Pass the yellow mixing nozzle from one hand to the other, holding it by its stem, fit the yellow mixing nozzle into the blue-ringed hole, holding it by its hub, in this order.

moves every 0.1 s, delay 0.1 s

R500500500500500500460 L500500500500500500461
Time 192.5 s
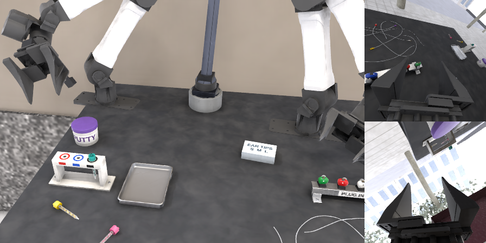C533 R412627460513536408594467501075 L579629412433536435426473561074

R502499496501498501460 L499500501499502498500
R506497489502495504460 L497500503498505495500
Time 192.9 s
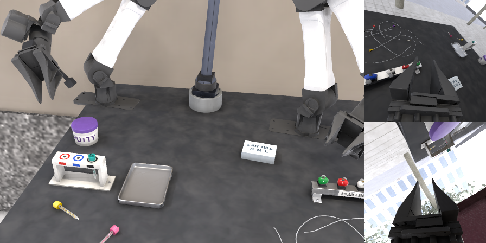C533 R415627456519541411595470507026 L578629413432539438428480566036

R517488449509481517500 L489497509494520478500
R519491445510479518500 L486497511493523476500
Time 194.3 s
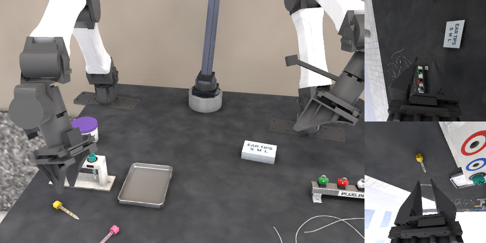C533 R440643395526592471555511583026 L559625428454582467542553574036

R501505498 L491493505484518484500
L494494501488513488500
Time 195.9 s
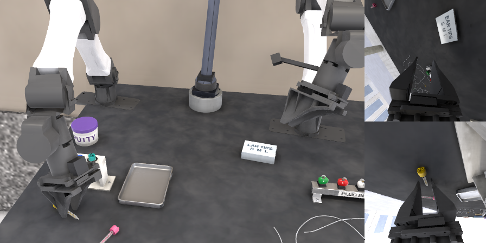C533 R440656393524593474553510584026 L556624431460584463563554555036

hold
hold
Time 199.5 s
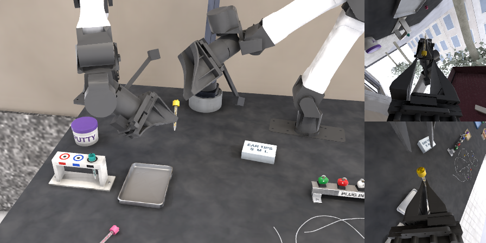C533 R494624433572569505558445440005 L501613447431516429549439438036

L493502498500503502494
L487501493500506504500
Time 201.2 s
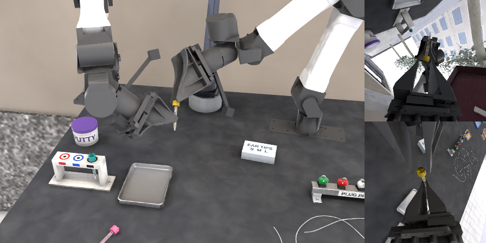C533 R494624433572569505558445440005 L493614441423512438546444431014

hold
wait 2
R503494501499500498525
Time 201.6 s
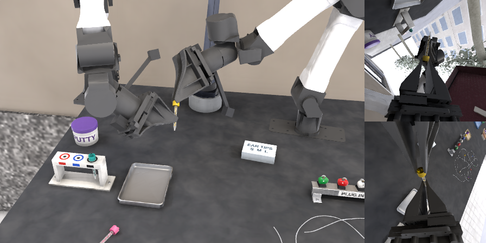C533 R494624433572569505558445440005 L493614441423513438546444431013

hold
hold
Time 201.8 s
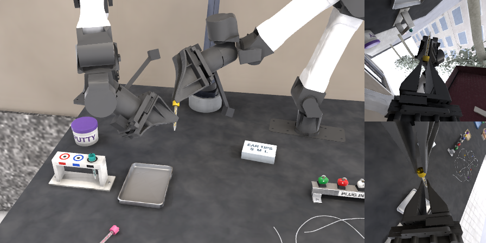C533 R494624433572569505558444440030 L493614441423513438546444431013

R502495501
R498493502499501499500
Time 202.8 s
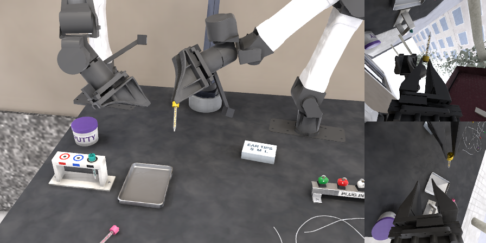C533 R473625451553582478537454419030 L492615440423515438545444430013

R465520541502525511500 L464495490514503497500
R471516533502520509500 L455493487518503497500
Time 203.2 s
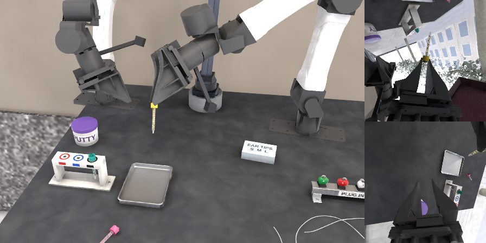C533 R462630463536587466519458411030 L475612435421530447539459418013

R495505508 L451500480522503495500
L451500480522503495500
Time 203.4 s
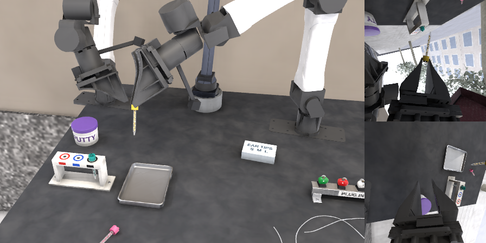C533 R461630464535587466518458411030 L465611432420539454536471412013

L451500479522503495500
L454503480521503495500
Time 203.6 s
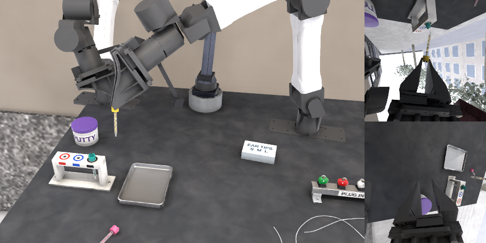C533 R461630464535587466518458411030 L455610428420547462533483407013

L458506481520503495500
L467511485517502495500
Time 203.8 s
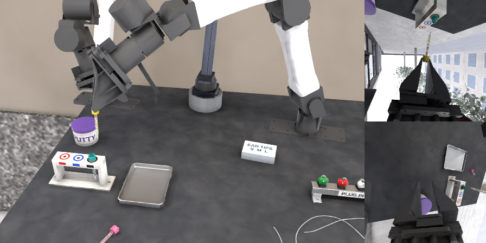C533 R461630464535587466518458411030 L446609424420553471531494405013

L476514490514502495500
L485514494510501496500
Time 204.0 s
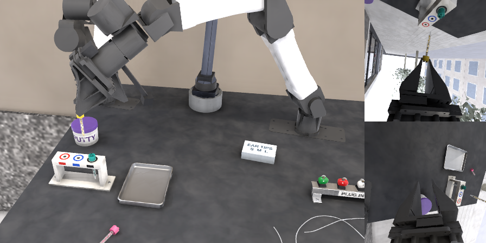C533 R461630464535587466518458411030 L440610422421556477529502404013

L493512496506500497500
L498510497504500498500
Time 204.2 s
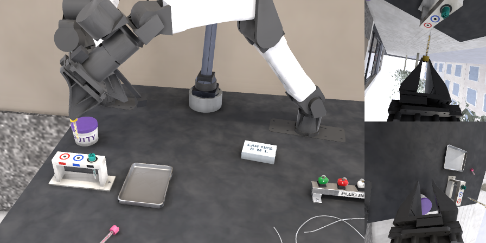C533 R461630464535587466518458411030 L439612421421558479529505404013

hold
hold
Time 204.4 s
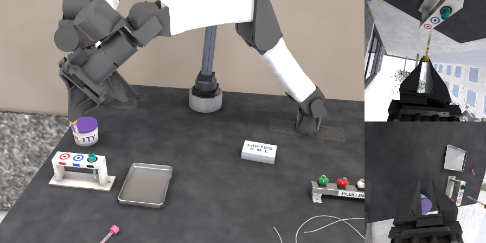C533 R461630464535587466518458411030 L439612421421558480529505404013

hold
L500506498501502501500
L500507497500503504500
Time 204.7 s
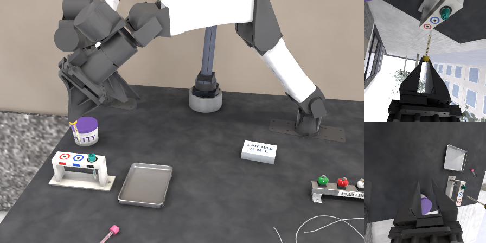C533 R461630464535587466518458411030 L438612421421558480528505404013

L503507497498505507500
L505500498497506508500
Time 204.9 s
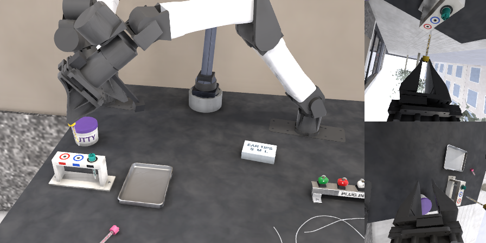C533 R461630464535587466518459411030 L438615420419556482526506404013

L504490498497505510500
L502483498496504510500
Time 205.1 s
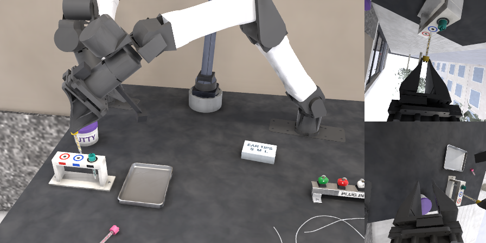C533 R461630464535587466518459411030 L439618420416552484522506403013

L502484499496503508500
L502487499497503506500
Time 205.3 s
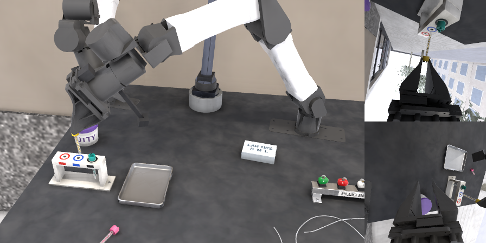C533 R461630464535587466518459411030 L439617420414548485520505402013

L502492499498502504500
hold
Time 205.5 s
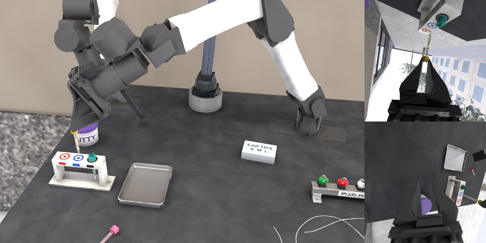C533 R461630464535587466518459411030 L439616420413547485519505402013

hold
L501491499
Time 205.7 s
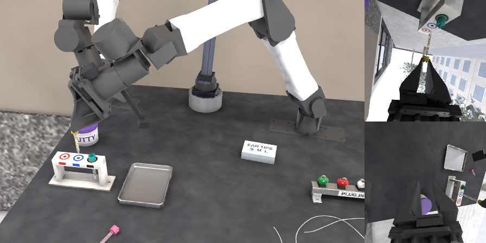C533 R461630464535587466518459411030 L439617420413547485519505402013

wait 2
L501494499
L500497500498501503500
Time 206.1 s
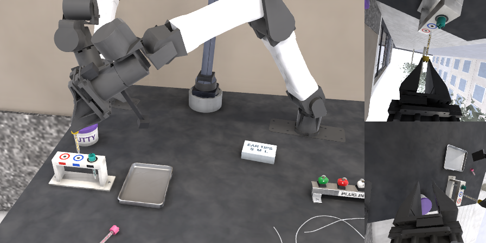C533 R461630464535587466518459411030 L439617420413547485519505402013

L500501500
L500504499
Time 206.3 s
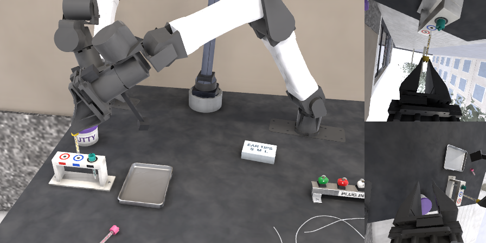C533 R461630464535587466518459411030 L439619420413546485519505402013

L500504499
L501504499498500503500
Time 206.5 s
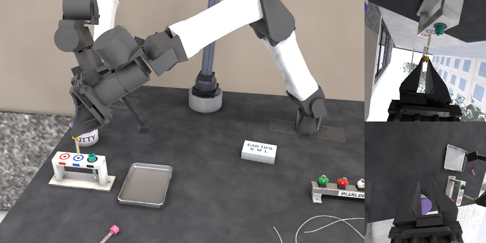C533 R461630464535587466518459411030 L439621420412546485519504402013

L500503500
hold
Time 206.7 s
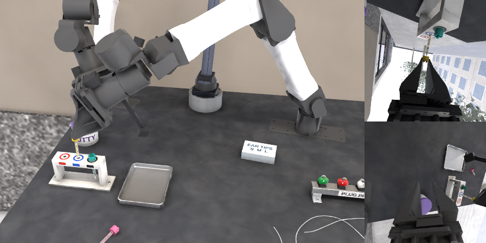C533 R461630464535587466518459411030 L439622420412545485519504402013

hold
hold
L501500500499501501500
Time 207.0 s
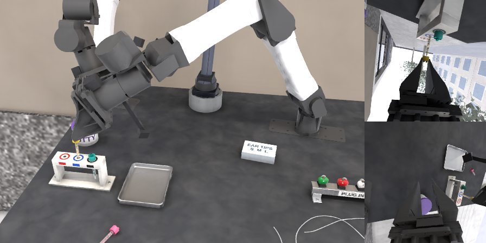C533 R461630464535587466518459411030 L439622420412545485519504402013

L501506500500501500500
L501514501
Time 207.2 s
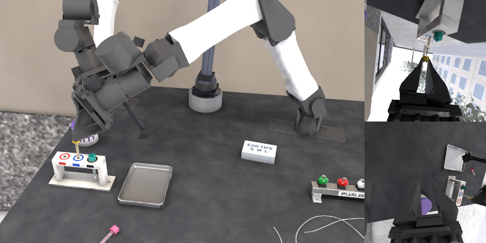C533 R461630464535587466518459411030 L439623420412545485519504402013

L500523501500501499500
L501531500501501497500
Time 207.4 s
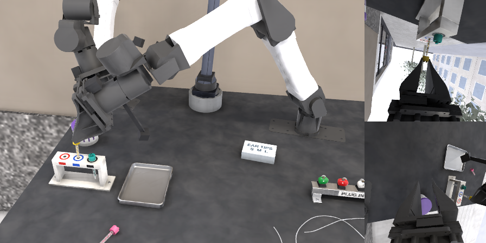C533 R461630464535587466518459411030 L439625420411544485518504402013

L501535498
L500534500502501497500
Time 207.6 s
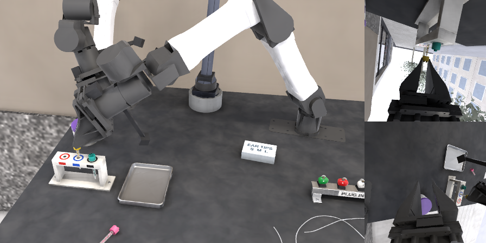C533 R461630464535587466518459411030 L439630420412545485519504402013

L500530500502501497500
L501521500
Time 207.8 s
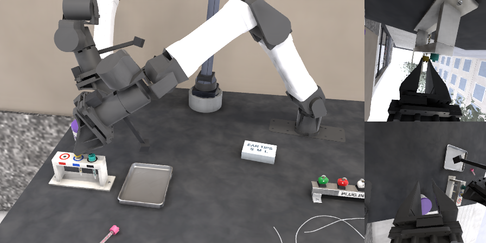C533 R461630464535587466518459411030 L438634420412546486519505402013

hold
hold
L502515500501501498513
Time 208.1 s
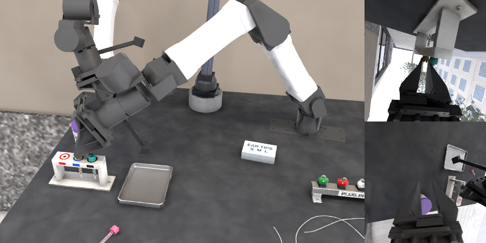C533 R461630464535587466518459411030 L438634420412546486519505402013

hold
hold
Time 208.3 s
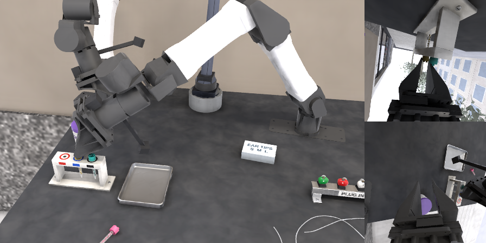C533 R461630464535587466518459411030 L438634420412546486518505402026

hold
L502511501
L504504502
L509494503
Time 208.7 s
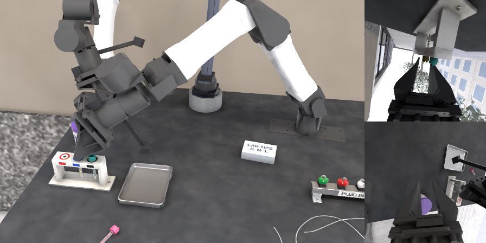C533 R461630464535587466518459411030 L439634420412546486518505402026

L516479506
L525464509
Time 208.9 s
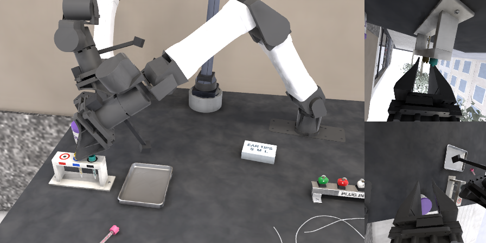C533 R461630464535587466518459411030 L441633421414549486519505402026

L532456511
L535459512
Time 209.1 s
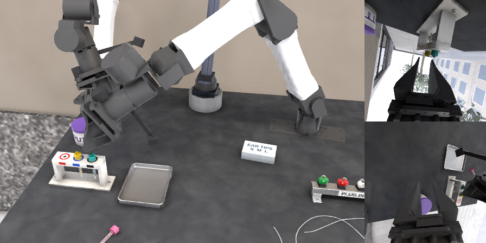C533 R461630464535587466518459411030 L447626423414549486518506402026

L533470511
L527482509
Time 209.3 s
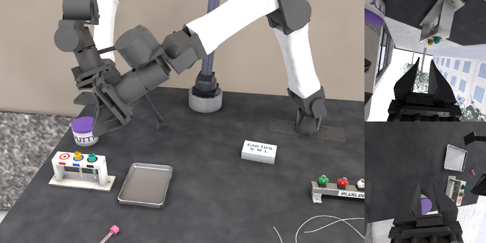C533 R461630464535587466518459411030 L452618425413547486518505402026

L518493506
hold
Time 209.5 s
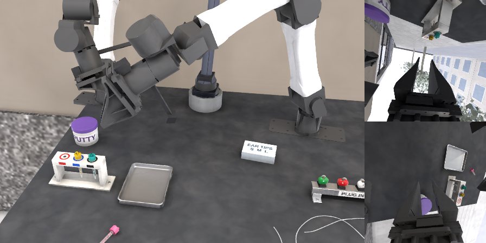C533 R461630464535587466518459411030 L455617426413547486518505402026

L507500502
hold
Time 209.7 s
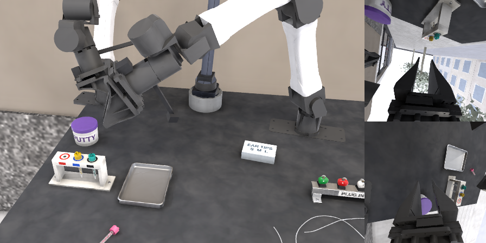C533 R461630464535587466518459411030 L456617426413547486518505402026

hold
hold
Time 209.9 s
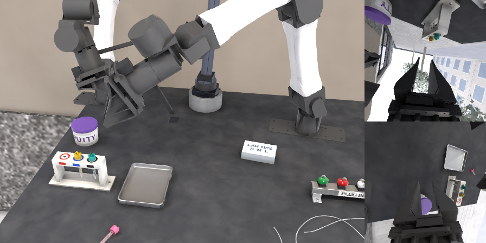C533 R461630464535587466518459411030 L456617426413547486518505402026

hold
hold
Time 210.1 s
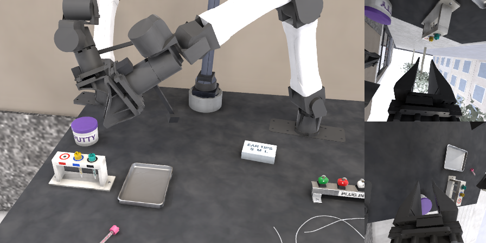C533 R461630464535587466518459411030 L456617426413547486518505402026

hold
hold
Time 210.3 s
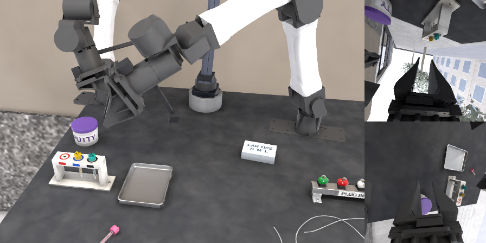C533 R461630464535587466518459411030 L456617426413547486518505402026

hold
hold
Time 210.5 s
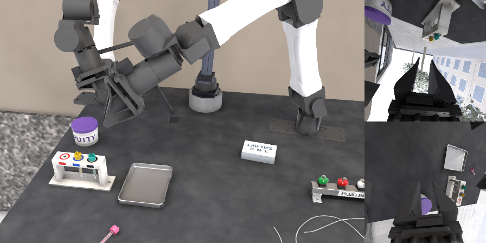C533 R461630464535587466518459411030 L456617426413547486518505402026

done
